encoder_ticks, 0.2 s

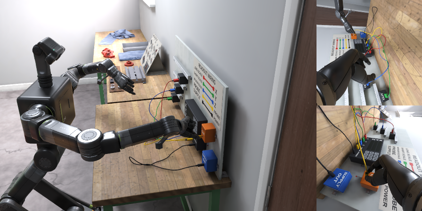R joints 92 34 -84 55 129 -47 -117, 714 -166 187, 78 17 -60, -22 98 0, 0, tips 13 36 124, 16 56 126, 7 45 62, -10 43 56, -22 42 51. L joints 133 104 -113 139 -96 53 135, 374 329 192, 67 24 -70, -34 94 0, 20, tips 15 -22 124, 15 -71 125, 7 -44 74, -10 -41 66, -21 -39 60. Torso joints 294. Base. Camera 598 -1306 908, -4 89 -44, 100 3 -3
3090,2434,1098,2673,3518,1511,721,0,13,36,124,16,56,126,7,45,62,-10,43,56,-22,42,51,3557,3229,757,3633,958,2647,3581,20,15,-22,124,15,-71,125,7,-44,74,-10,-41,66,-21,-39,60,294,0,0,2048

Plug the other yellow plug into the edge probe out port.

3087,2433,1098,2677,3514,1521,723,0,19,67,110,22,24,110,7,44,63,-10,43,56,-21,42,51,3557,3229,757,3633,958,2647,3581,20,15,-22,124,15,-71,125,7,-43,74,-10,-41,66,-22,-40,59,294,0,0,2048
